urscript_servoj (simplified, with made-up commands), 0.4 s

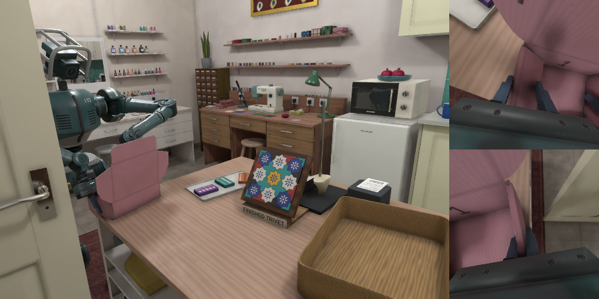R joints 96 32 -126 110 -135 54 -84, 496 -130 24, 52 4 -86, 8 -100 0, 9. L joints 87 31 -107 113 49 -70 99, 479 82 61, 49 -4 -87, 8 -99 9, 45. Torso joints 355. Base. Camera 1536 -593 557, -63 72 -29, 76 65 -4
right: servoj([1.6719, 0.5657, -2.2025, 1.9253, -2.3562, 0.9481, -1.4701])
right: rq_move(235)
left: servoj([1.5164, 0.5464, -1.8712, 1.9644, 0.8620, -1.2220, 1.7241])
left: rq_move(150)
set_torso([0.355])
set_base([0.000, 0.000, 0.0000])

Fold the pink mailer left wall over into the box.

right: servoj([1.6454, 0.5629, -2.2065, 1.9205, -2.4186, 0.9594, -1.4263])
right: rq_move(255)
left: servoj([1.4890, 0.4883, -1.9156, 1.9106, 0.8356, -1.2593, 1.7242])
left: rq_move(167)
